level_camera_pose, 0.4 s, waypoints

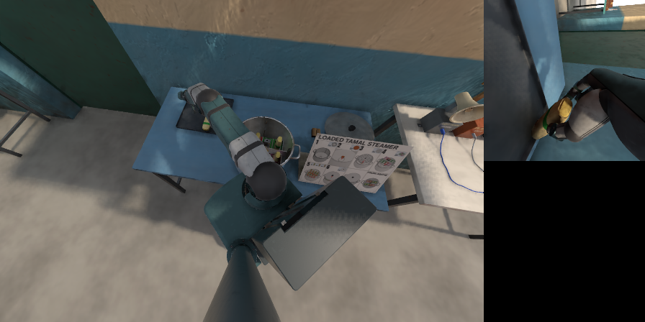R -348 809 830, 17 71 69, -97 0 25, 26, tips 15 18 124, 15 74 125, 6 44 65. Base. Head -36 66. Camera 890, 0 91 41, 100 0 0
R413702458517571569403500525026t500500500i500500500m500500500 B500500500 E500500

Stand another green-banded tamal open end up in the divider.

R416690468520572566404500529011t500506499i500495499
